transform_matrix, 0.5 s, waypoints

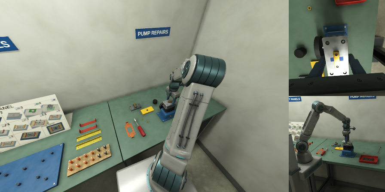R 463 -277 176, -1 0 -100, -100 -9 1, 58. Base. Head -20 41. Camera 3 121 727, 71 -26 -66, -35 -94 0
matrix: 0.093 -0.996 -0.006 0.463 -0.996 -0.093 -0.003 -0.277 0.002 0.006 -1.000 0.176; gripper: 0.058
base: 0.000 0.000 0.000
head: -0.354 0.715

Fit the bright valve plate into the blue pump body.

matrix: 0.092 -0.996 -0.003 0.463 -0.996 -0.092 -0.004 -0.277 0.003 0.003 -1.000 0.163; gripper: 0.047
